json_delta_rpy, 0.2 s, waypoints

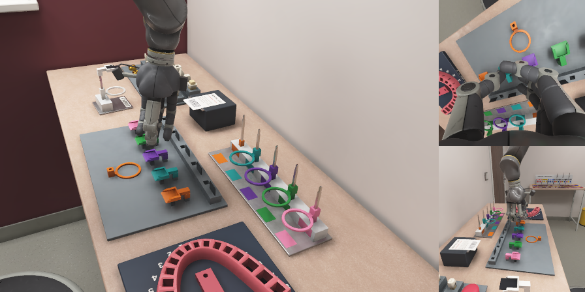R 495 209 989, -10 -17 -98, -10 98 -16, 25, tips 0 -25 176, 30 -12 158, 0 23 178, -30 24 178. Base. Camera 722 -516 1463, -8 83 -56, 99 12 4

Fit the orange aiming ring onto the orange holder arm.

{"arm": {"position": {"x": -45.1, "y": -11.1, "z": -10.0}, "rotation": {"roll": -4.5, "pitch": 5.0, "yaw": -6.0}, "thumb": {"thumb_x": 0.0, "thumb_y": -0.5, "thumb_z": 0.1}, "index": {"index_x": 0.0, "index_y": -0.5, "index_z": 0.3}, "middle": {"middle_x": 0.0, "middle_y": -0.1, "middle_z": 0.1}, "ring": {"ring_x": 0.0, "ring_y": 0.3, "ring_z": 0.1}}}
